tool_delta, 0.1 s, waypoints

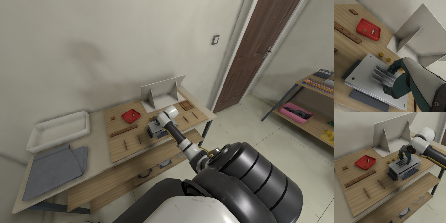R -39 666 540, 0 100 0, -44 0 90, 39, tips 14 20 124, 24 74 125, 7 74 125, -10 43 56, -22 41 51. Base. Head -39 45. Camera 760, 0 71 70, 100 0 0

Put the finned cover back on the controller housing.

R500500502500500499486t503531490i498483496m499484495r501499500l501498502 B500500500 E502500
